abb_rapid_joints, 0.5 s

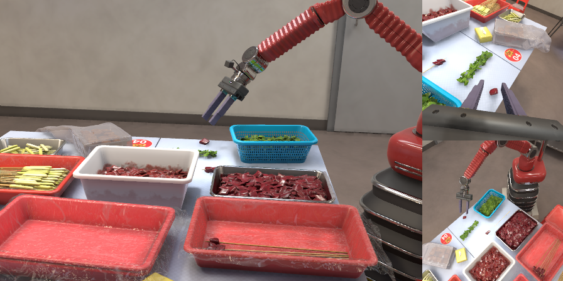R joints 58 46 82 -124 -31 -88, 542 -605 101, 62 -19 -76, -25 -97 3, 50. Camera 1655 701 613, -62 -72 -33, -76 65 2
MoveAbsJ [57.6,46.2,82.1,-124.2,-30.8,-87.7], vmax, fine, tool0;
g_MoveTo 50.1;

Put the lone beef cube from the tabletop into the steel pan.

MoveAbsJ [59.9,52.8,73.5,-126.5,-39.0,-90.6], vmax, fine, tool0;
